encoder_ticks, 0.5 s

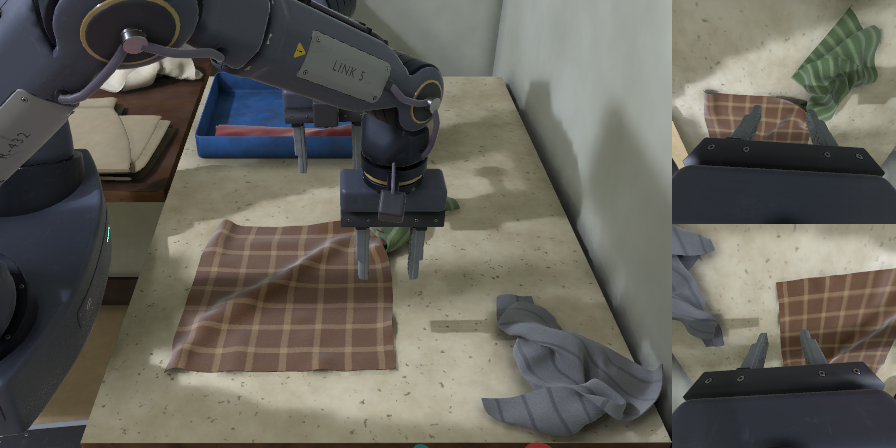R joints -5 47 13 85 -35 59 -48, 529 -103 98, 0 0 -100, -99 11 0, 46. L joints -4 39 13 98 -36 52 -59, 485 124 108, 4 -1 -100, 99 -12 4, 65. Torso joints 489. Base. Camera 398 -712 611, 9 80 -59, 99 -11 0
1988,2588,2199,3014,1652,2716,1505,46,2008,2488,2195,3165,1641,2641,1373,65,489,0,0,2048

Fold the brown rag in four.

2067,2576,2196,3082,1615,2649,1479,46,2012,2632,2192,2948,1651,2722,1306,64,489,0,0,2048
